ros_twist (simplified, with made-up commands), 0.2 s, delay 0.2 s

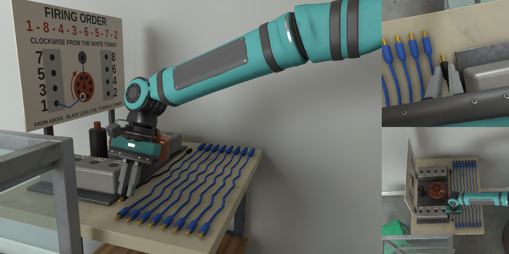R 757 -289 832, 18 28 -94, 96 -27 11, 12. Camera 571 387 1142, 5 -97 -22, -100 -5 0

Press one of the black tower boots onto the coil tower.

twist: {linear: {x: 0.001, y: -0.028, z: 0.146}, angular: {x: -0.68, y: -0.10, z: 0.17}}
gripper: {position: 0.000}
